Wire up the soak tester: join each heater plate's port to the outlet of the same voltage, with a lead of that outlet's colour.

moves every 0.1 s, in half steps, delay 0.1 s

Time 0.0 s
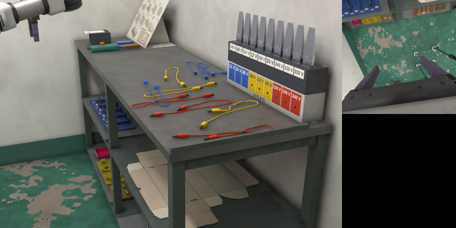C521 R349578676500600499544499410110e406529607

hold
B503500500
B512499500
B525498500
B538497500
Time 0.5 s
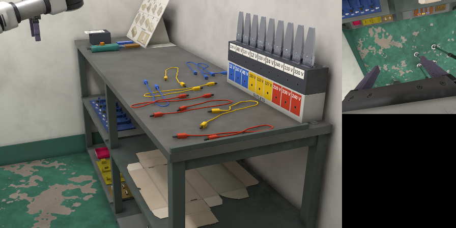C521 R351578677500600499544499410110e408529608

B548497500
B556496500
B561496500
B564496500
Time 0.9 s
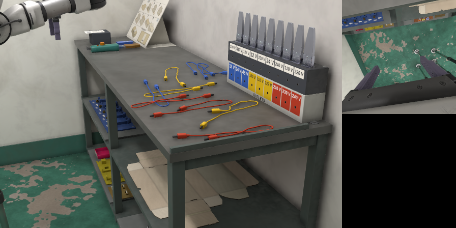C521 R371578685500600499544499410110e426529615

B564496500
B562496501
B557496501
B550496500
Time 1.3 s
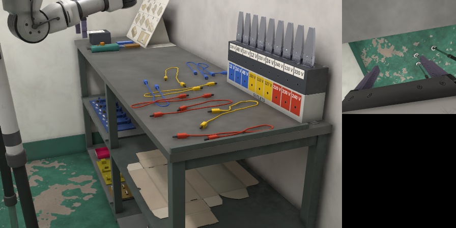C521 R397578696500600499544499410110e452529626

B541497500
B530498500
B518499500
hold
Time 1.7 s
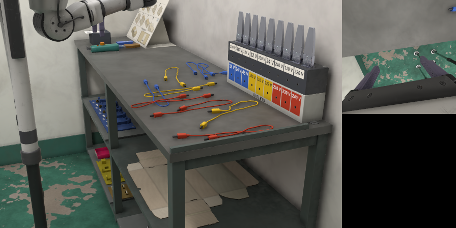C521 R412578702500600499544499410110e469529633

hold
B500500500
hold
R499502498500502504500
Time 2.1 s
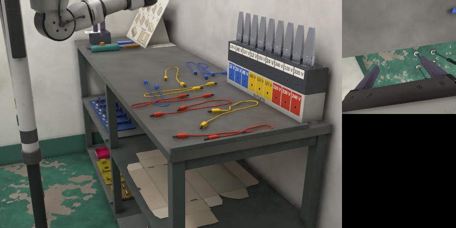C521 R412578703500600499544499410110e470529634

R490502493500506509500e508502492
R483500490498510516500e509498490
R479498487498512520500e514500483
R475496483496518526500e519506479
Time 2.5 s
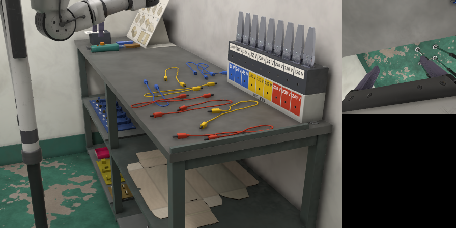C521 R410578701491600499539502408110e472529632

R467492480495522533500e523504473
R463486479495526537500e527506466
R457478477492532543500e529506461
R455468476489536549500e531506456
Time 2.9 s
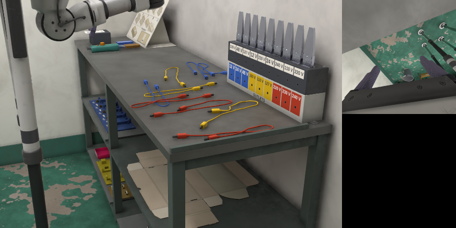C521 R403576697467594499521507402110e477530627

R455456478484540553500e531504451
R459442481479546557500e530508450
R463428486475550563500e532508442
R472416491471554567500e533512435
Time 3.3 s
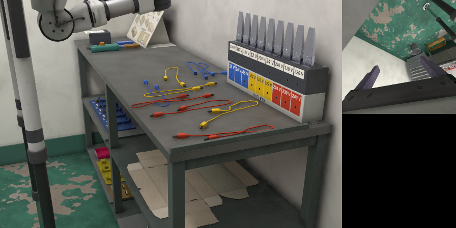C521 R393565692433574505488495401110e483530617

R486404497465558570500e532514429
R502396505458560573500e529512426
R523392514453562577500e526512421
R546392519448562582500e523514418
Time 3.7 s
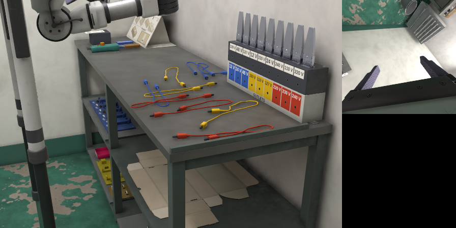C521 R392544693410535526459455421110e489532602

R568400525446562585500e520516415
R593414529442562587500e515514410
R617432527439564590500e509512406
R637454523437564595500e505516406
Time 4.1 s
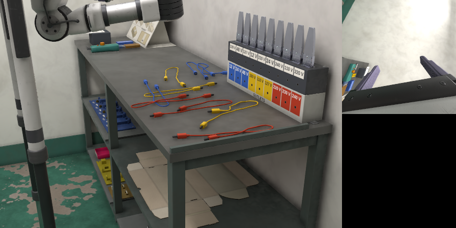C521 R409524698421498561478408468110e493534583

R652480514438564597500
R663510498440564596500
R667536482441564596500
R662558462444566592500e483516407
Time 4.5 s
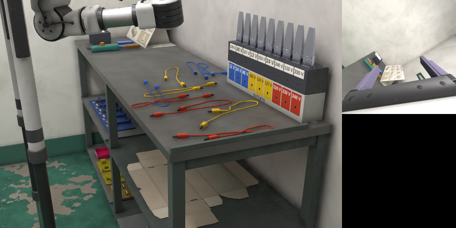C521 R442522699465492593543410509110e493537563

R653574442448566586500e479518411
R640586421452566580500e474514415
R626590403456566574500e470512421
R609590389459564566500e467512425
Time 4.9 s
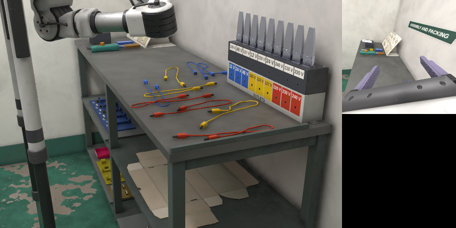C521 R474539685510521597591458500110e488540543

R593586378463562560500e465516430
R579574371466560552500e463512435
R566564366467558545500e464512442
R554554365470556537500e464510448
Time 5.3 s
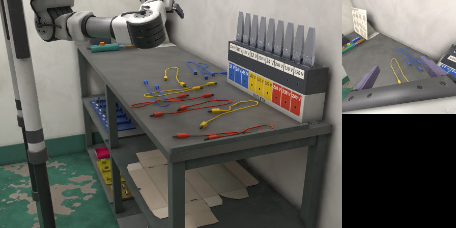C521 R492556658534555576593495462110e480544527

R544544367472552532500e466506452
R536536373475548528500e466506456
R528528379478546525500e466506462
R520518386480542520500e468506468
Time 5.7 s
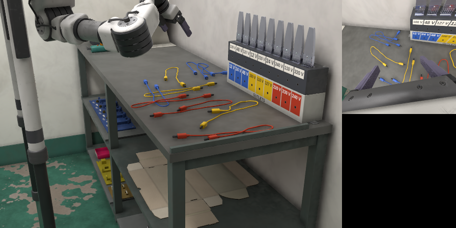C521 R501565629542577549572506430110e472546515

R513514396481536517500e471510469
R508512409484532514500e474506474
R507506421485528511500e479502481
R503502431489522509500e480506485
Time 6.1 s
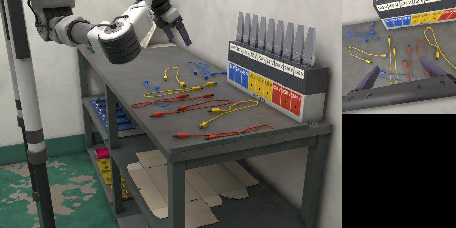C521 R503568608542587528550504413110e465549508

R500504445491518508500e485508485
R499502459492514506500e490500491
R499500472495510504500e491496495
R498500486e494502496
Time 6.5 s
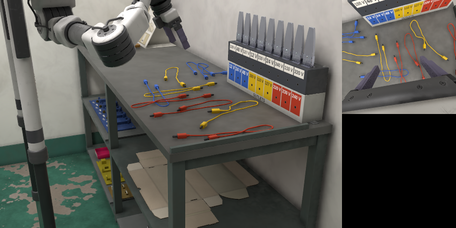C521 R502569597539590517539500408110e461550505

R500500496498502501500
hold
R501498502
hold
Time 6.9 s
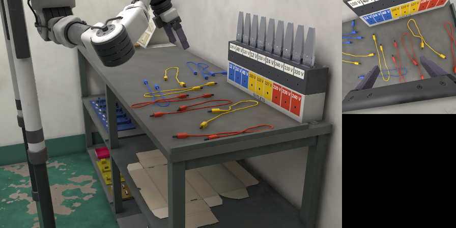C521 R502569595539591515537500407110e461550505

R502502499500494500460
R507508495500478500460
R513512490500460500460
R519516488500444500460
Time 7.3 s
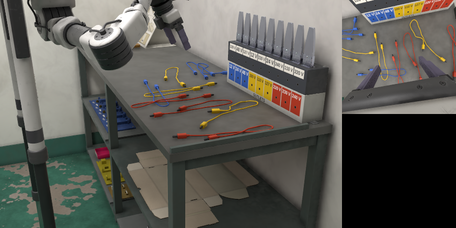C521 R503570595537591520547500412096e459552504

R522520486500434500460e473548488
R525524482500428500460e477544493
R531526480500426500460e487542499
R535530476499428498462e500534509
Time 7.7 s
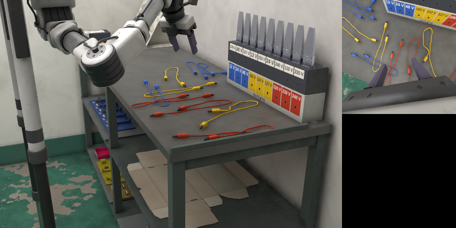C521 R508574591523591536584500445059e454562501

R537532475499428498500e511522515
R539534474497428499500e522514521
R540534476499426498500e528508525
R540536476500426500500e537500530
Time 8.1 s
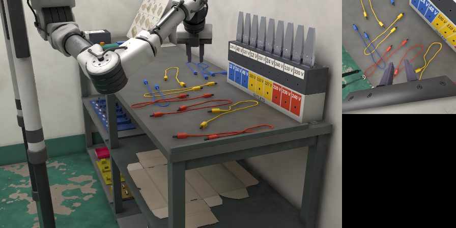C521 R516581586502591542600500496028e456567504

R540536476500428500500e538472523
R540534476499428498500e538442516
R539534474499428498500e543432523
R539534474499428498500e544432531
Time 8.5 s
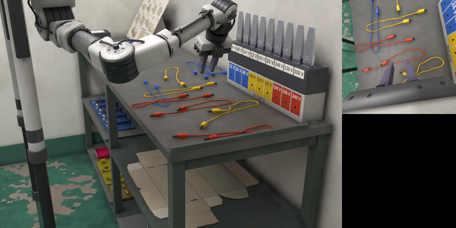C521 R525589581479590537587500549028e464562509

R540534476499428498500e546438541
R540534476499426498500e548444551
R536534478499426498500e546458556
R532532479499428498500
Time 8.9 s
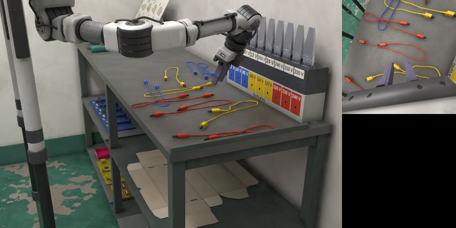C521 R533597575463590521549500587028e474549518

R529530481499428498500
R522530486499432498500
R515526489499438498500
R506522493499452498500e512478519
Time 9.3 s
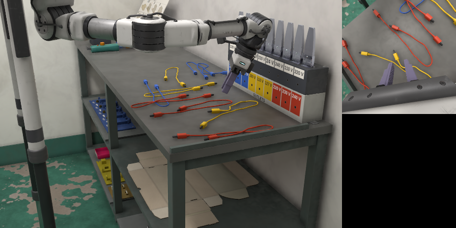C521 R539603572458591500500500600028e482548530

R497520497499468498500e505480507
R490516498e500496496
R489514500e496506491
R495506498500500500500
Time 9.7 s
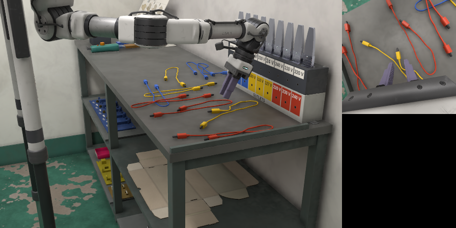C521 R538607571459591492481500598028e483546532

hold
R500500500
hold
R498504501500500500495
R491518500500502500500
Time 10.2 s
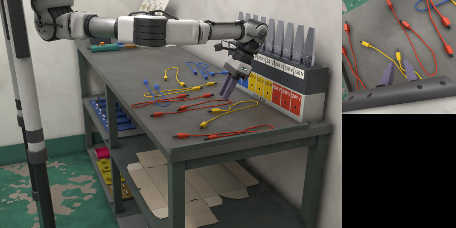C521 R537608571459591492480500598028e483546531

R483534496500504500500
R477544497500504500500
R476544495500504500500
R479538496e488512483
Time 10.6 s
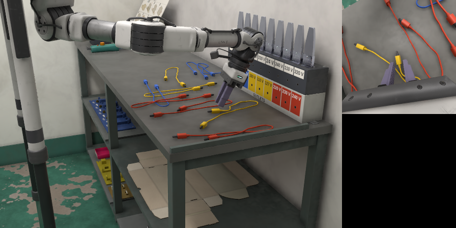C521 R534615570459591493483500599023e481549528

R483528496
R490518498
R496512500
R498508501500500500477
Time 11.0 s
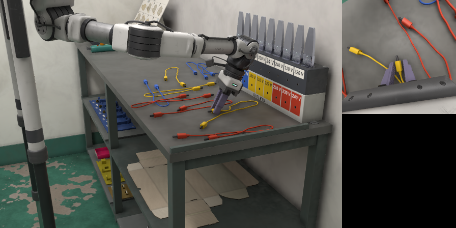C521 R531620569459591493483500599023e479552526

hold
hold
hold
hold
hold
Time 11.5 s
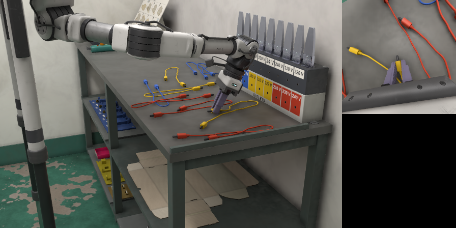C521 R531620570459591493484500599013e479552525

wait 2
R500500500
R502490499500504500500
R504478500500520500500
R507468501501540502500
